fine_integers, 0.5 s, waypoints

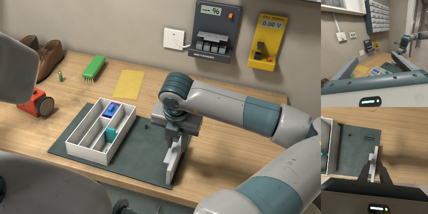R 558 -165 103, 27 -3 -96, -10 -99 0, 31. L 498 302 363, 64 -76 -7, -76 -64 3, 128. Base. Camera -114 -241 806, 75 15 -64, 23 -97 5
55816,-16476,10289,30957,-1574,4325,3087,49767,30153,36332,17748,-7976,16329,12800,0,0,0

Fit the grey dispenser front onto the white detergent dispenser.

55841,-16560,8189,30886,-1415,4296,2763,49756,30144,36335,17751,-7981,16328,12800,12,0,1
